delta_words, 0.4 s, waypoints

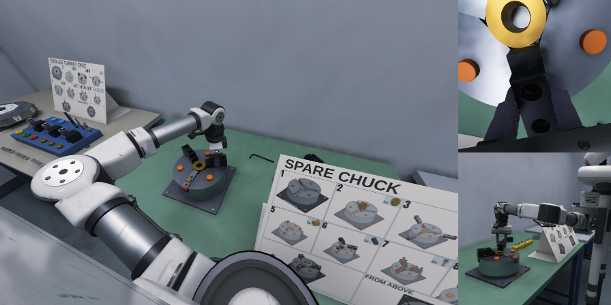R -54 477 444, 0 100 0, -16 0 99, 32. Base. Camera 613, 0 70 72, 100 0 0

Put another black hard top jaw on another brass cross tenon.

R right 0 open 14
